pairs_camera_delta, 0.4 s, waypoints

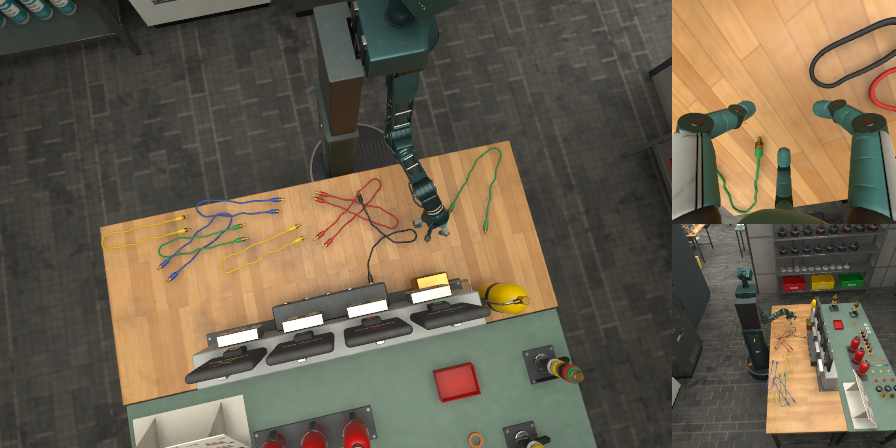R 366 -3 1427, 14 25 96, -62 -73 28, 76, tips 0 -46 152, 41 23 152, -40 23 152. Base. Camera 1482, 0 -14 -99

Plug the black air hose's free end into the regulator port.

position x=-40 y=-18 z=+3 rotation rx=+14.9 ry=-12.5 rz=+5.4 thumb thumb_x=+0 thumb_y=+0 thumb_z=+0 index index_x=+0 index_y=+0 index_z=+0 middle middle_x=+0 middle_y=+0 middle_z=+0 | base forward=+0 left=+0 turn_left=+0.0
